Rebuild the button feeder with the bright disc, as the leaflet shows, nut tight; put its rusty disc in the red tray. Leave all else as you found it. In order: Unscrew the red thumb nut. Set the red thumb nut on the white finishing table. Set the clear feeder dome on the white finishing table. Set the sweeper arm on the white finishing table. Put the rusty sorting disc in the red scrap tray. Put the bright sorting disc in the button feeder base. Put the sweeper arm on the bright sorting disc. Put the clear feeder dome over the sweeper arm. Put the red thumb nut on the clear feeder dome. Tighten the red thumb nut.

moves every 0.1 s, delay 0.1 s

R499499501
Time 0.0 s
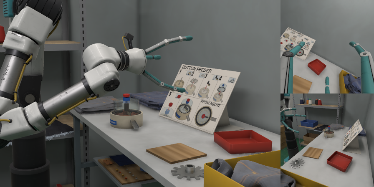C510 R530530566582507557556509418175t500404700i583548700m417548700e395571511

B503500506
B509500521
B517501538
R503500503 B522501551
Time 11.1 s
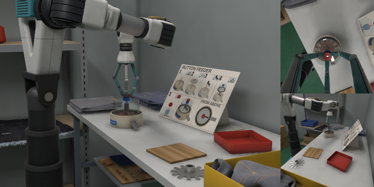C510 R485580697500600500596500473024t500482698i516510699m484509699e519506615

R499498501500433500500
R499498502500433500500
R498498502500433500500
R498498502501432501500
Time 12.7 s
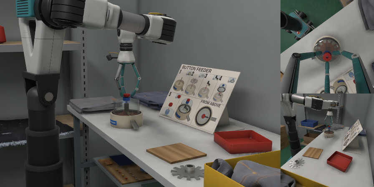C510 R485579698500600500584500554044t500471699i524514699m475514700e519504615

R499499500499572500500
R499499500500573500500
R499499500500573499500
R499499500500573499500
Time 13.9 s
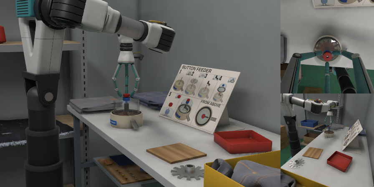C510 R485579697500600500468500405043t500472700i524514699m475514700e517512615

R498499500500572500500
R498499500500573499500
R499499500499573499500
R498500500499573499500
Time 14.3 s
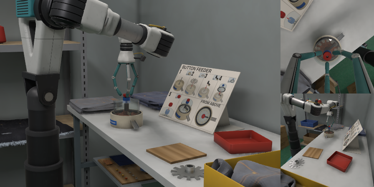C510 R485579697500600500409500459043t500472700i524514699m475514700e516517614

R499499500500573500500
R498500500500572500500t500503500i498499500m503499500e493516499
R499499500500572500500t500506500i496498500m505497500
R499499500499570500500
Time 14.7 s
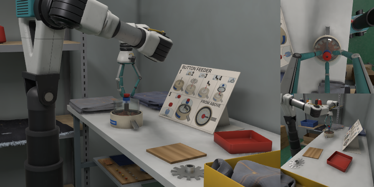C510 R485579697499600500408499539038t500475700i522513699m478513700e514521614

R499499501499560499500t500506500i496498500m505497500
R499500500499545499500t500506500i496498500m505497500
R498499500500527499500t500506500i496498500m505497500
R498499500t500500499i496497500m505497499
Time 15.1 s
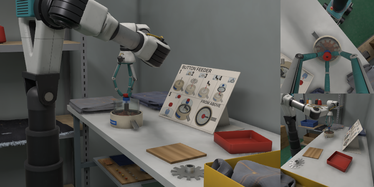C510 R485579697500600499442500581028t500480700i518511700m482510700e512524614

Rt500506498i494496498m506497498
Rt500514495i485491494m515491494
Rt500521493i477487491m524487490
Rt500522492i476487490m525486489
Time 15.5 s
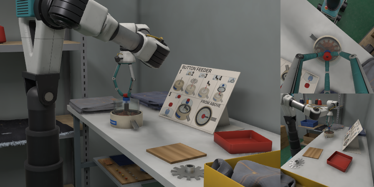C510 R485579697500600500447500585024t500482699i517510699m484509699e512525614

R498499500500495500500t500521493m524487490
R497498500500486500500t500520493
R497498501500470500500i477486490
R497498501500452500500m525488490
R498498501500439500500
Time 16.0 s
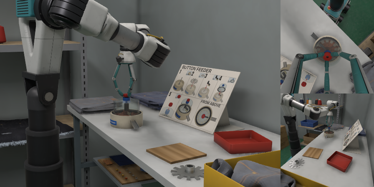C510 R485579697500600500432500573024t500482699i516511699m483507699e513523614

R498498500500431500500e506488500
R498498500500428501500i479485491m526490490
R498498500500427501500
R498498500500428500500
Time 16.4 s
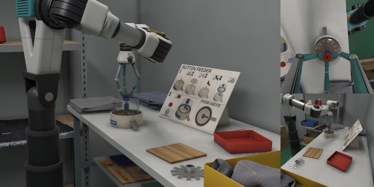C510 R485579697500600500400500506024t500482699i516510699m484508699e515519615

R498498500500428500500
R498498500501428500500i478484490
R498498500500428500500
R498498500500428500500
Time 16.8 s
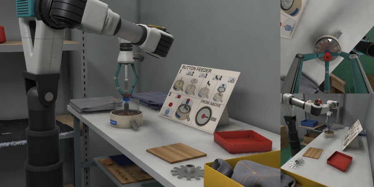C510 R485579698500600500435500424024t500482699i517510699m484509699e517514615

R499498500500428500500
R499498500500428501500
R499498499500428501500
R499498500501427500500e503493499
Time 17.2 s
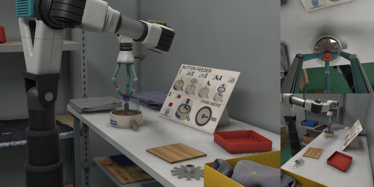C510 R485579697500600499510499401024t500483699i517510699m484509699e518510615

R499498500501427500500
R500498500501428500500
R500498500500428500500t500518495
R500498501500428500500
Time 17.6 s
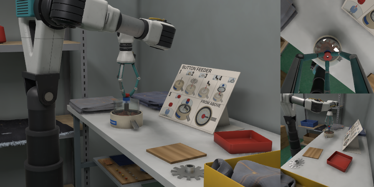C510 R485579697500600500580500440024t500482699i517510699m484509699e519507615

R500498501500428500500
R499498501500428501500
R499498501500428501500
R499498502500428501500
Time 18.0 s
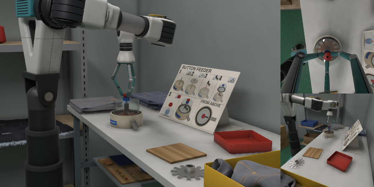C510 R485579697500600499600500507024t500482699i517510699m484509699e519504615

R499498501501428500500
R498498502501428500500t500519494m526490490
R498498502501427500500e501498499
R498498502500434500500t500510497i488492496m513495496
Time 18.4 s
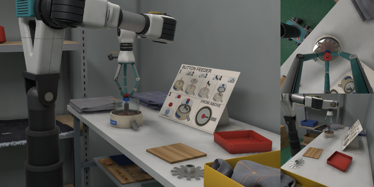C510 R485579697500600500555500583024t500482699i517510699m484509699e520502615

R498498502500447500500t500501500i500501500m500499500
R498498501500470500500t500499500i501501500m499500500
R498499501500495500500t500499500i502501500m499501500
R498499500500522500500t500499500m500502500
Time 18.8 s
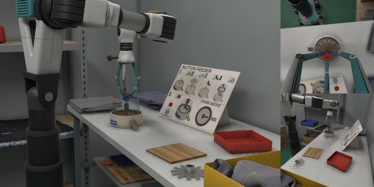C510 R485579697500600500514500599029t500480700i518511699m481508700e520502616

R498499501500545500500t500498500i503501500m499502500
R498500500500561500500t500493499i506503500m494505499
R498500500500569500500t500492499i505502500
R499500500500572500500t500495500m496503500
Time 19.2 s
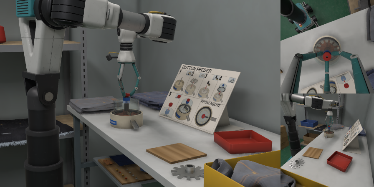C510 R485579697500600500559500581038t500475699i522513699m478512699e519503616

R499499500500573500500
R499499500500573500500t500501500
R498500500499572499500t500501500
R499500500499572499500e498510499
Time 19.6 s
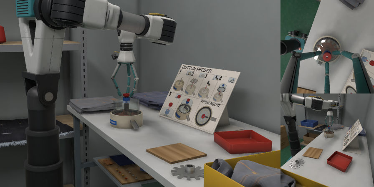C510 R485579697500600500600500502043t500472699i524514699m475514700e519505615

R498499500499573499500
R499499500500573500500
R498499500500573500500
R499500500500573499500
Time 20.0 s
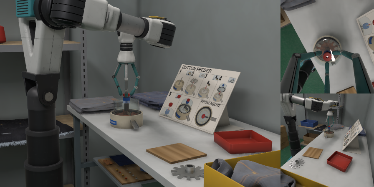C510 R485579697499600500569500428043t500472700i524514699m475514700e519508615

R498500500500573499500
R498499500500572499500
R498499500500572500500e496513500
R499499500499572500500
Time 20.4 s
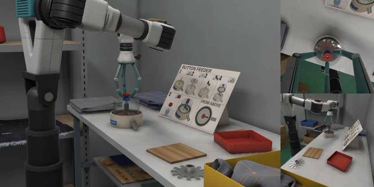C510 R485579697500600500494500400043t500472700i524514699m475514700e518511615

R499500501499573500500
R499500500499573500500
R498500500500573499500
R498499500500573499500
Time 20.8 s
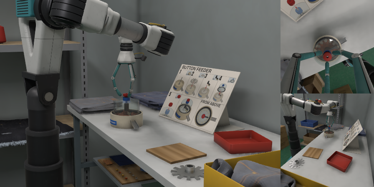C510 R485579698499600500430499429043t500472700i524514699m475514700e517515614

R498500500499573499500
R499499501499573500500e493515500
R499500500499572500500
R499500500500572499500t500505500i496498500m505498500
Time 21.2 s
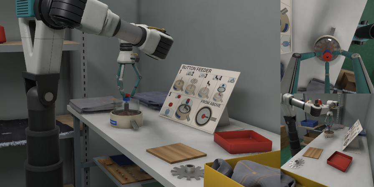C510 R485579698499600500400499504043t500472700i524514699m475514700e515519614

R499499499500572499500
R499499500500566499500t500505500i496498500m505498500
R499499500500553500500t500505500i496498500m504497500
R498500500500536500500t500505500i496498500m504497500
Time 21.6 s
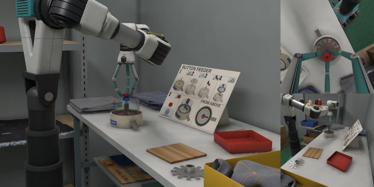C510 R485580697500600500432500573033t500478700i520511699m481512700e513524614

Rt500505500i496498500m504497500
Rt500501500i499500500m501499500
Rt500508497i491495497m509494496
Rt500515494i482490493m519489492
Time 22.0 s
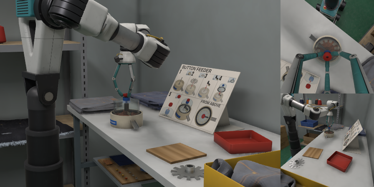C510 R485580697500600500451500587027t500480700i518510699m483510700e512525614

Rt500521492i476486490m525486489
R498499500500499500500m524487490
R497498501500491500500t500519494
R497498501500479500500t500518494
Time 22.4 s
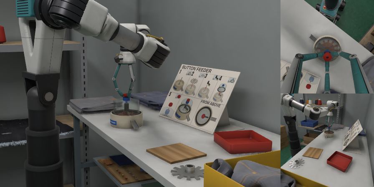C510 R485580697500600500449500586024t500482698i517510699m484509699e512525614

R497498501500461500500
R498498501500444500500
R498498501500433500500i478485491m525490491
R498498500500428500500e506487501
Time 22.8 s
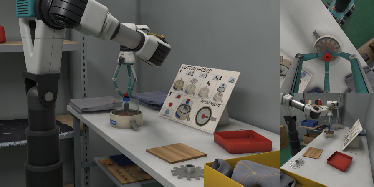C510 R485580697500600500413500549024t500482699i516510699m483508699e514521614

R498498500500427500500
R498498500500427500500
R498498500500428500500
R498498500500427500500
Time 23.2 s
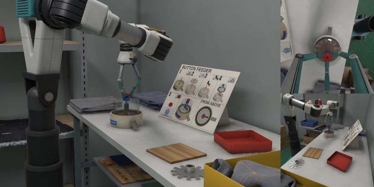C510 R485580698500600500405500469024t500482698i516510699m484509699e516517615

R498498500500427500500
R498498500500427501500i478484490
R499498500500428501500
R499498500501428501500
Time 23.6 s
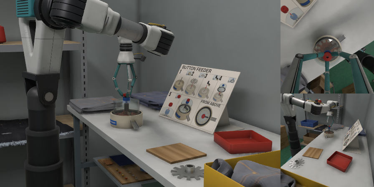C510 R485580698500600499458499409024t500482698i517510699m484509699e517512615

R499498500501427500500
R499498500501427500500e503493499
R499498500501427500500
R499498500500427500500i477484490m525489490
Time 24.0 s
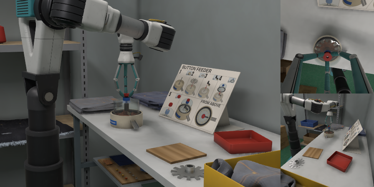C510 R485580697500600500538500408024t500482698i517510699m484509699e518509615

R499498500500427500500
R499498501500427500500
R499498501500428501500
R499498501501428501500
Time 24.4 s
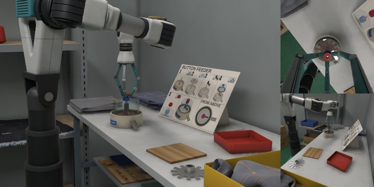C510 R485580697500600499590500456024t500482698i516510699m484509699e519506615

R499498501501428501500
R499498501501427500500
R499498501500427500500m526490490
R498498501500427500500
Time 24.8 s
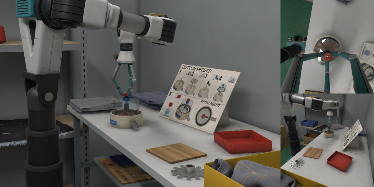C510 R485580697500600500589500545024t500482698i517510699m484509699e520503615

R498498502500427501500
R498498502500429501500t500513496i483488493m519493493
R498498501500441500500t500505499i494496498m507497498
R498498501500457500500t500499500i500501500m499500500
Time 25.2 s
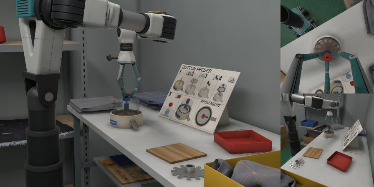C510 R485579697500600500531500595025t500481699i517510699m484509699e520501616

R497498501500483500500i501501500m499501500
R498499501500507500500t500499500i502501500m499502500e500505498
R498499501500534500500t500499500i503501500m500502500
R498500500500554500500t500495500i505502500m496504500
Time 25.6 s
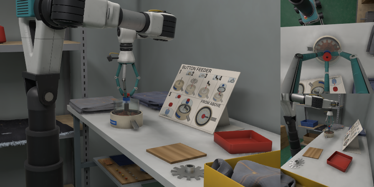C510 R485579697500600500521500598030t500479699i518511699m481510699e520502616

R498499500500566500500t500493500i505502500m495504500
R499500500500571500500t500493500i504502500
R499499500500572499500t500498500m498501500
R499499500499573500500
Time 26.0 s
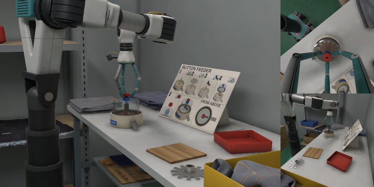C510 R485579698500600500581500559043t500471699i524514699m476514700e519503615

R498499500499573500500
R499500500500573500500e498511500
R499500500500573499500
R499499500500573499500
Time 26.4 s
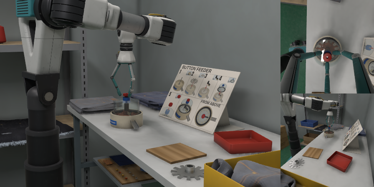C510 R485579698500600500596500471043t500472699i524514699m476514700e519506615

R498499500500572499500
R498499500499572500500
R498499500500572500500
R499499500500573500500
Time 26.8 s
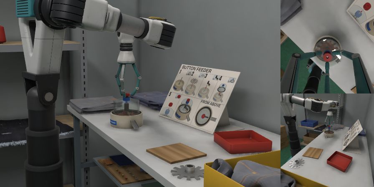C510 R485579698499600500544500410043t500472699i524514699m476514700e518509615

R499499500500573499500
R499500500499573499500e495514500
R498500500499573500500
R498500500499573500500
